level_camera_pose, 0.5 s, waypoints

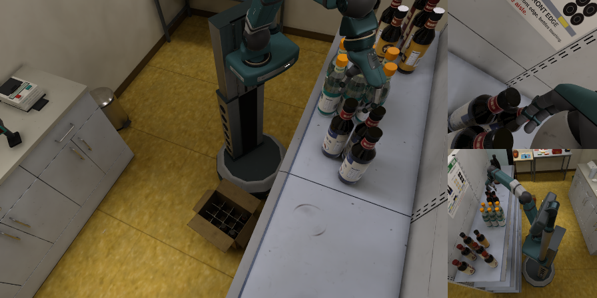R 280 582 499, -22 97 -1, 62 13 -78, 55, tips 15 11 124, 22 82 126, 5 81 125. Base. Camera 2104, -8 85 53, 100 10 0
R570645375478597499562513422055t500500500i500500500m500500500 B500500500

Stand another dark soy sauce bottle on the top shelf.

R570641375506595531510531405054t500501500m500501500
